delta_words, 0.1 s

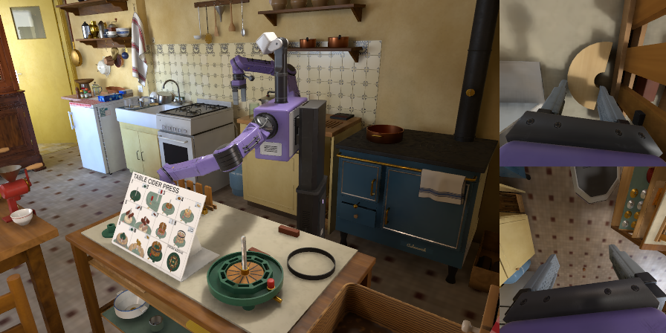R -71 372 2063, 0 100 0, -40 0 -92, 94. L -389 761 1438, -8 99 9, 73 0 68, 56. Base. Camera 794, -1 35 94, 100 4 0

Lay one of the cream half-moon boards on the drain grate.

R right 0 L right 3 up 46 near 3 ccw 2 close 10 B500500500
